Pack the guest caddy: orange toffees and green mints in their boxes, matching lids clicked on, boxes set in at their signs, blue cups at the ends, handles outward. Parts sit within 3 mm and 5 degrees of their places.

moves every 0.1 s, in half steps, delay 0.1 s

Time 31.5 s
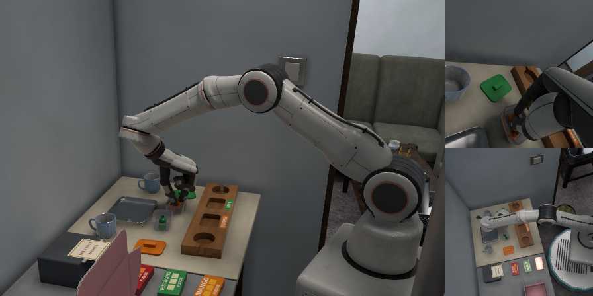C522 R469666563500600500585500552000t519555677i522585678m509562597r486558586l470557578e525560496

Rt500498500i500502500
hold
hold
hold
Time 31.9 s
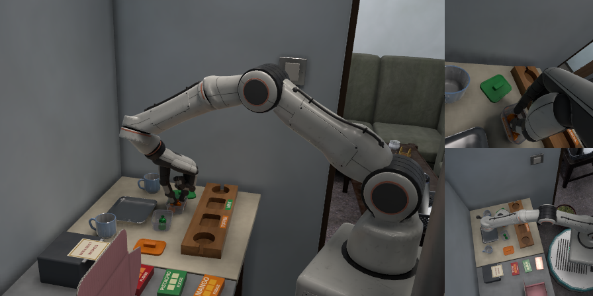C522 R469666564500600500585500552000t519554677i523586678m509562597r486558586l470557578e525560496

R502478499
R500458496
R495456478t501496500i499500500m500500503r500500503l500500502
R492472460t502496500i500498500
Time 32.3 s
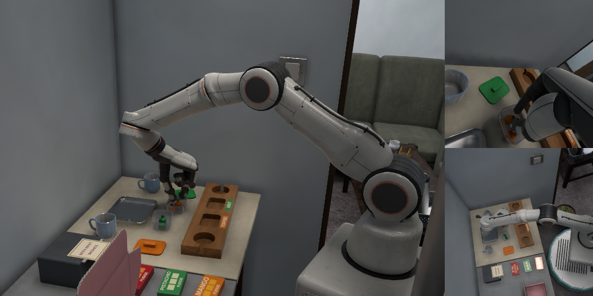C522 R468659562500600500585500552000t519553677i522587678m509562598r486558587l469557579e526556495

R492492454t502496500m500500503r500500503l500500502
R493504462m500500503r500500503l500500502
R497506477m500500503r500500503l500500502
Rm500500503r500500503l501500502
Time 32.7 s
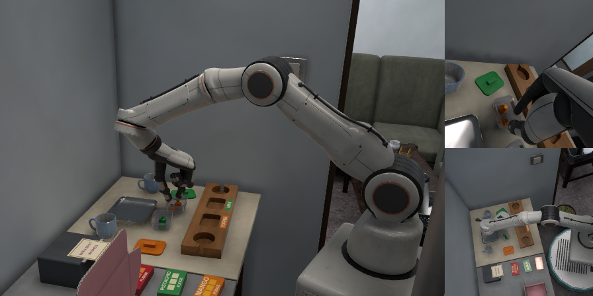C522 R466659554500600501585500552003t521549677i523585678m509562602r486558591l469557581e526555491

Rm500500503
Rr500499502l501499501
Rl500499501
Rt500493501i498509502
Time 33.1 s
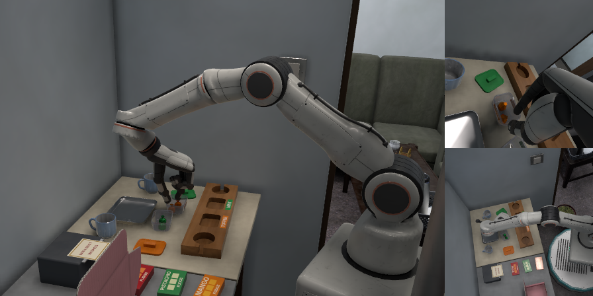C522 R467659554500600500585500552003t521549677i523585678m509562605r486557594l469556583e526555491

Rt500474504i498530504
Rt500454502i498545501
Rt501449498i500546497l501500501
Rt501462495i501534494
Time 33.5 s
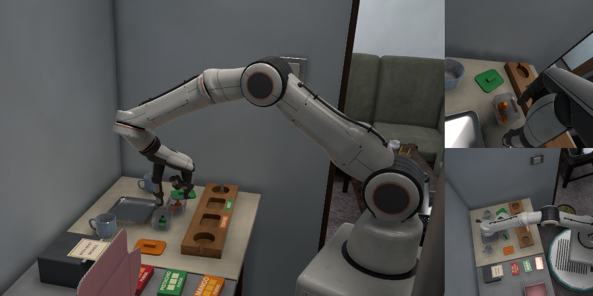C522 R467659554500600500585500552082t521497678i521637679m509562605r486557594l470556584e526555491

Rt500480496
hold
hold
Rl500499500
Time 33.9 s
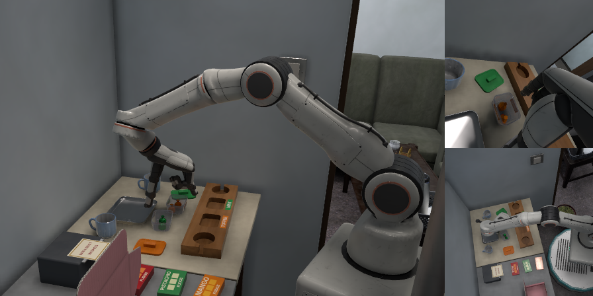C522 R467659554500600500585500552097t521485675i522644678m509562605r486557594l469555585e526555491

hold
Rt500504501i500501500
R499494492500504500500t500510501i500495500
R495486478500508500500t500515501i500489500
R491484456500514500500t500513500i500487500
R487488436500520500500t500511500i500488500
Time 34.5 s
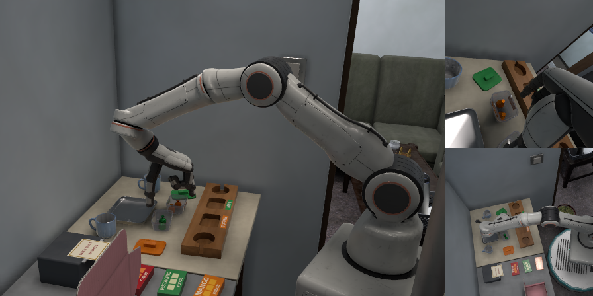C522 R465657547500600500589500545074t522502677i522631678m509562605r486557594l469555585e525555490

R482492419500530500500t500512500i500487500
R481496411500538500500t500513500i500487500
R479498405499542498500t500512500i500488500
R479502405497542499500t500509499i500488491
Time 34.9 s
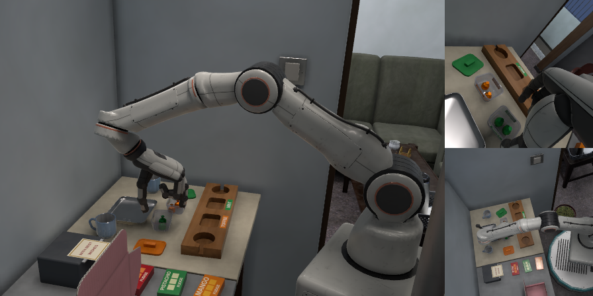C522 R461656530500600501598499521053t521515677i522617678m509562605r486557594l469555585e520559485

R480512409498542501500t500509494i500488485
R483522410498540501500t500510486i502489480
R485534426498534501500t501508484i501497491
R491544445496526502500t500503492i501497494
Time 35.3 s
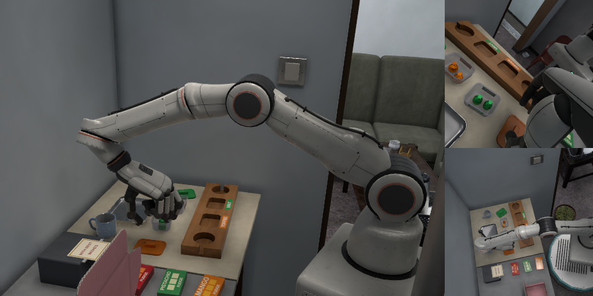C522 R456661511501600502600500493033t522528664i523601658m509562605r486557594l469555585e516565481

R495544467496520502500t501505491
R498536486498512501500t501507493i498506515m500500499r500501499l501500499
R501524497498506501500i498506515m500500496r500501496l501501497
Rt500499500i500499497m500500501r500501500l501500500
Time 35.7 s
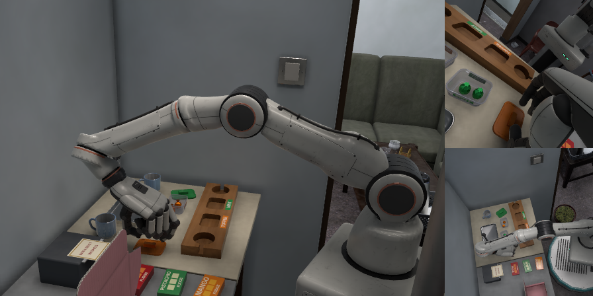C522 R455669507501600501598499482029t523535654i521607671m509562604r486557593l470555583e514570481

Rt499497505i501494490m500499500r500500499l500501500
R502498499499500503500m500500498r500500498l500500498
Rt500499502i500500499m500500495r500500496
R503498501m500500495r500500496l500501496
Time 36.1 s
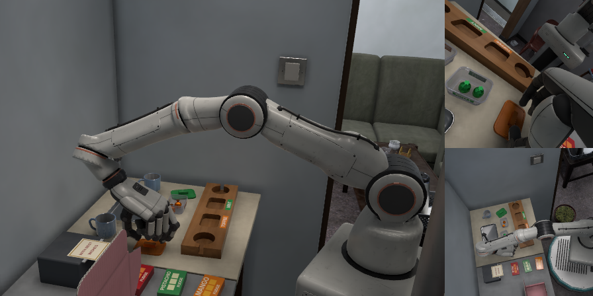C522 R455669507500600500598500482029t522532659i523601661m509562600r486557590l470556581e514570481

Rt500501499m500500496r500501497
Rt500501499i500500499r500501497
Rl501500499
hold
hold
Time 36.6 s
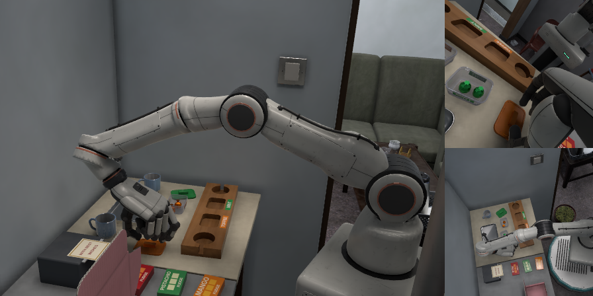C522 R455669507500600500598500482027t522533657i523601659m509562597r486558586l470557578e514569481

Rt500500499
hold
Ri500500499
hold
Ri500499499
R504500498t500502499i500498499
R503514497t501504499i501496499m500500498r499501498l500500499
R503526497t501500498i500500498m500500508r500499508l500498507
R504526498t502505498i501496498r500499508
R504516498t501508499i501491499
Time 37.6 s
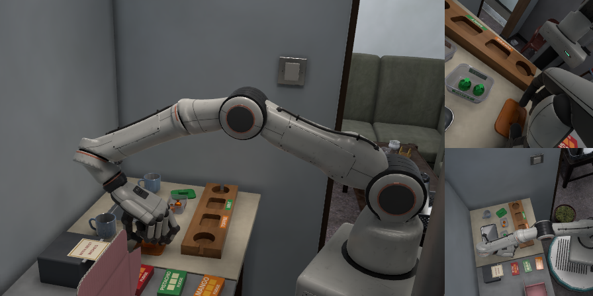C522 R455674506500600500598500482024t523535655i523598657m509562601r486557590l470555582e513572481

Rt501512500i502488500
Rt500499500i500500499
R503502501t500499498i500501498m500500498r500500498l501501498
Rt500503497i500498497m500499495r500500496l501501496
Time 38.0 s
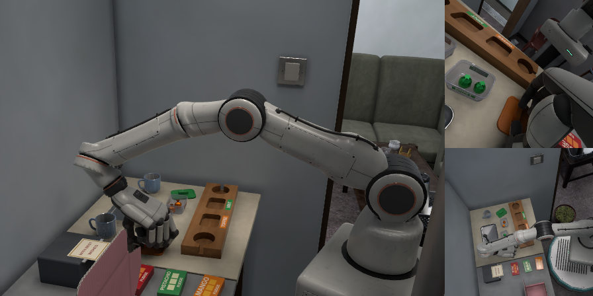C522 R455675506500600500598500482017t524539655i525593656m509562605r486557594l470555585e513572481

Ri500496499r500500496
Rt501507499i501494499m500500495r500500496l501501496
Ri501494499m500500495r500500496l501501496
Ri501494499r500500496
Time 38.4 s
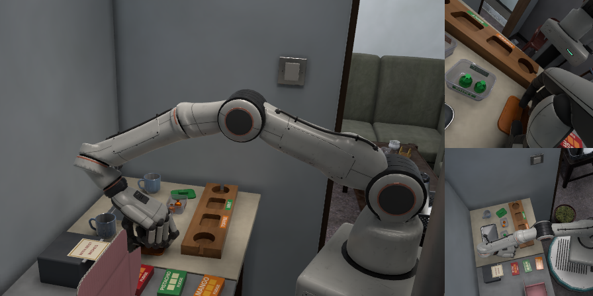C522 R455675506500600500598500482014t524541654i525591655m509562599r486557588l470556580e513572481

R503494501500498500500m500500496r500501496l500501497
R503474501500492500500t501507498i501493498m500500496r500501496l500501497
R503452507500482500500m500500496r499501496l500501497
R508434525500466500500m500501496r499501496l500501497
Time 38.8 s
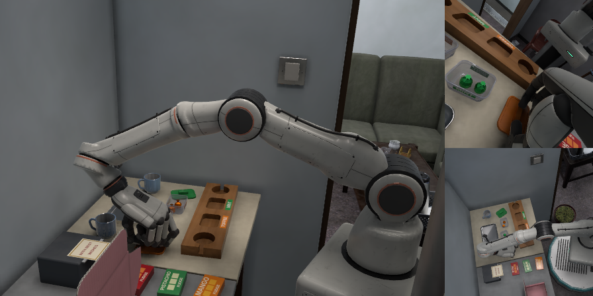C522 R455672506500600500599500487014t524541654i525591656m509562593r486558583l470558575e514568480

R514432546500450500500
R519442563500440500500m500502498r500502498l500501498
R524460575500436500500
R524476579502434499500
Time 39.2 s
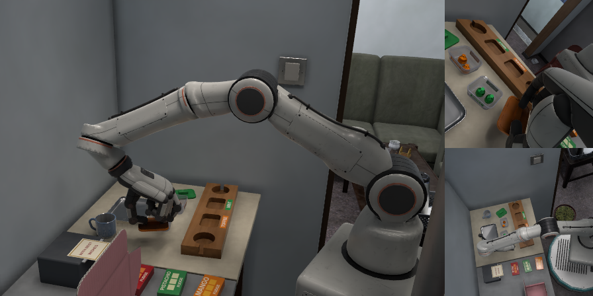C522 R458659517499600499597501525015t524541654i525591656m509563590r486560580l469559573e521555479

R524484579502434499500
R524492581502432499500
R524496581503434501500
R525498583503432501500
